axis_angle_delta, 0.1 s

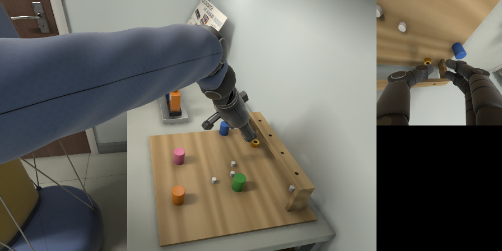R 865 -6 86, 37 48 -80, -57 79 21, 24, tips 0 -23 175, 15 23 177, -15 24 177. Base. Camera 738 -587 531, -4 78 -62, 99 9 5

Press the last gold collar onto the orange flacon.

position: 2.0 -1.9 -1.3; rotation: 0.79 -0.58 0.18 12.3; gripper: 2.6; thumb: 0.0 -0.3 0.2; index: 0.0 0.2 0.1; middle: 0.0 0.1 0.1
